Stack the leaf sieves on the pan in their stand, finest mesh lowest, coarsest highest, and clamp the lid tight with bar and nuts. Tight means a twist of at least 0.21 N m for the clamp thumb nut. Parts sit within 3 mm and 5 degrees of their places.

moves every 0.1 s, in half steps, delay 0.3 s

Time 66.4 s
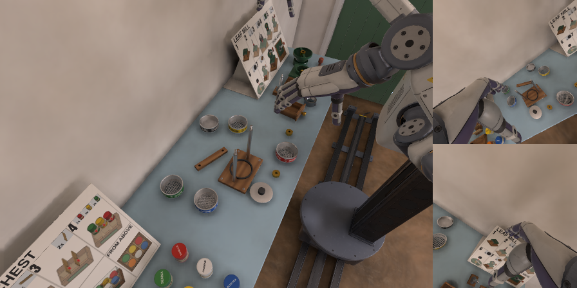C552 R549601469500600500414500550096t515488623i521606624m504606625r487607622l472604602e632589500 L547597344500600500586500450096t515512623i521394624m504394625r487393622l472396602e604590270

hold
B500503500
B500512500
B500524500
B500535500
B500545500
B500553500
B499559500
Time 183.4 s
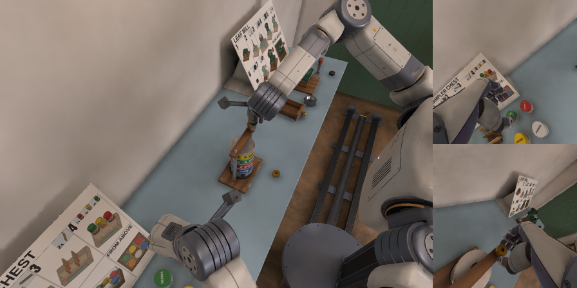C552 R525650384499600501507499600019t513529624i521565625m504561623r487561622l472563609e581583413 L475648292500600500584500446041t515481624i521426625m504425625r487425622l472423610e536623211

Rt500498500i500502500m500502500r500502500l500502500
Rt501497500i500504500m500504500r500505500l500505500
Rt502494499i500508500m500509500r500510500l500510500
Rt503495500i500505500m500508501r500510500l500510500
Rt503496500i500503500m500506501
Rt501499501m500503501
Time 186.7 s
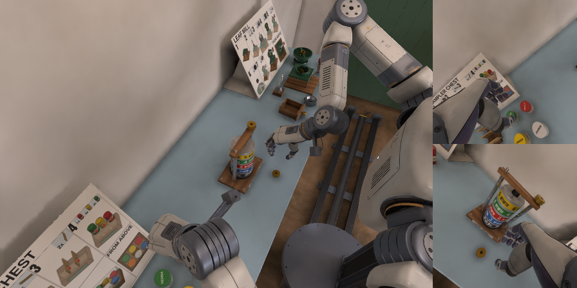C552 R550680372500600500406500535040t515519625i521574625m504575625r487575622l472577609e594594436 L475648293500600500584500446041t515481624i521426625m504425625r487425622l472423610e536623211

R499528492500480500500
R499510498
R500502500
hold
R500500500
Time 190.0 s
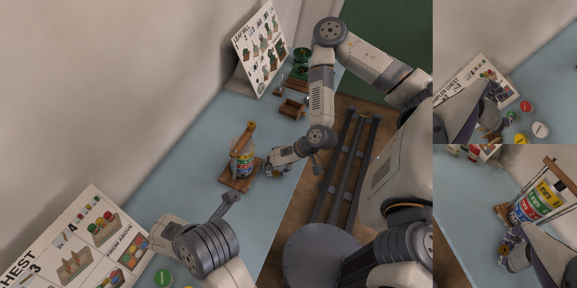C552 R549698366500600500400500509020t515531624i521566625m504567625r487562622l472564610e586609436 L475648293500600500584500446041t515481624i521426625m504425625r487425622l472423610e536623211

R495400498500472500500t502514496i500491498e567414506
R489402498500472500500e568418499
R478402498499470498500t502516495i500490497m500495498e562430495
R468406495499470498500t502517495i499489497m500494498e549446494
R454414492498468501500t502518494i499488496e527468492
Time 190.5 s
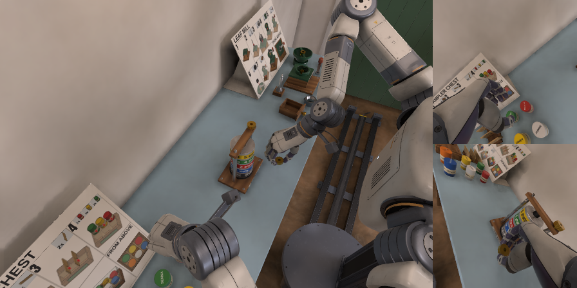C552 R549677366500600500401500489020t515531624i521566625m504567625r487562622l472564610e599590438 L475648293500600500584500446041t515481624i521426625m504425625r487425622l472423610e536623211

R440424489498466501500t502519494i499487496m500493498r501499500l500499500
R424442486500468500500
R413460484500472500500
R408474484500472500500
R408482484500474500500
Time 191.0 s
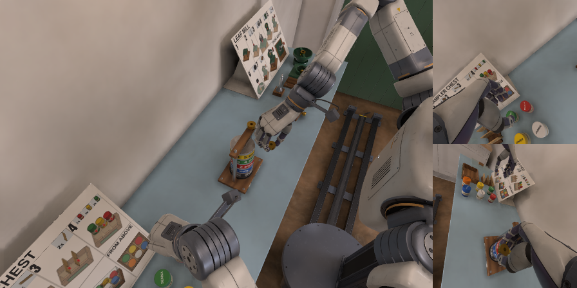C552 R537651364500600500409500458019t515532624i521566625m503566625r488562622l472564610e609578437 L475648293500600500584500446041t515481624i521426625m504425625r487425622l472423610e536623211

R424494486501478502500
R444504489501484502500e453548488
R470506494e471540498
R489504500500498500500e487522501
hold
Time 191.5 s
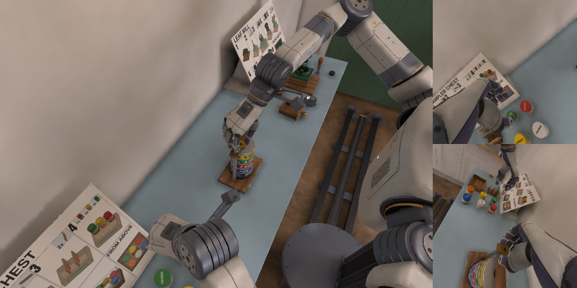C552 R514646359500600500421500438019t515532624i521566625m503566625r488561622l472563610e593588432 L474648293500600500584500446041t515481624i521426625m504425625r487425622l472423610e536623211

hold
hold
hold
R501502502498500507500
R503504503498500511500
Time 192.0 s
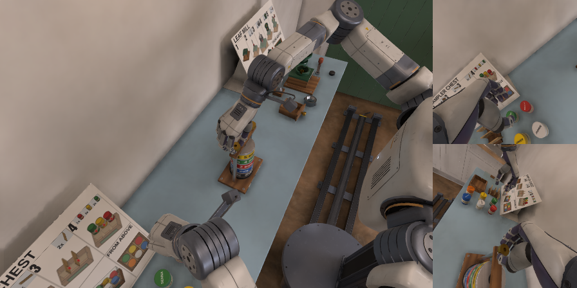C552 R511646359501600500422500437019t515532624i521566625m503566625r488561622l472563610e589594432 L475648293500600500584500446041t515481624i521426625m504425625r487425622l472423610e536623211

R505508502
R503510501
R500512500
R497510499
R500506500
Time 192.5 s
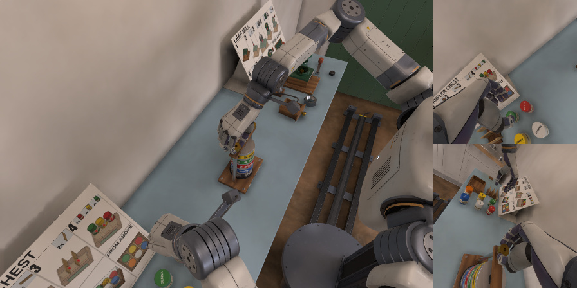C552 R512648359495600499423496437019t515532624i521566625m503566625r488561622l472563610e590594433 L475648293500600500584500446041t515481624i521426625m504425625r487425622l472423610e536623211

R500502500
hold
hold
R500502500500524500500t502522492i499485495m501492496
R499502498500550500500t502525490i499483494m501491496
R499502498501566502500t502526490
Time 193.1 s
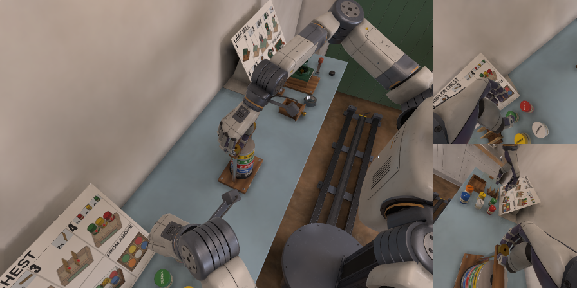C552 R512649359495600499422496437019t515531624i521565625m503566625r488561622l472563610e590595434 L475648293500600500584500446041t515481624i521426625m504425625r487425622l472423610e536623211

R499502498500574500500e494440446
R497502499500582500500e476478454
R497502499500596500500e458494441
R496502500500610500500
R494502500502618499500e446486394
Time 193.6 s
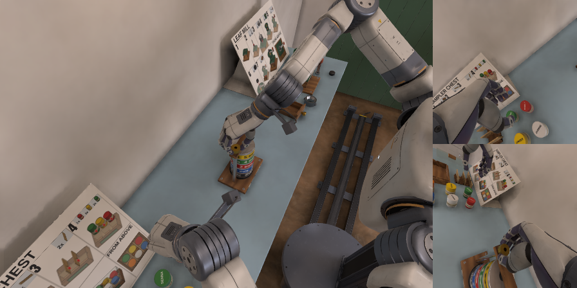C552 R511649359496600502401496485019t514532624i521565625m504566625r488561622l472563610e591582425 L475648292500600500584500446041t515481624i521426625m504425625r487425622l472423610e536623211

R494502500502620499500e432536413
R494502502500618500500e418588433
R495502504500614500500t503520493i499487496m501492497e434582433
R497502503499594498500t502507498i500496499m500497499
R501502502501562497500t501500500i500502500m500501500r500501500l500501500
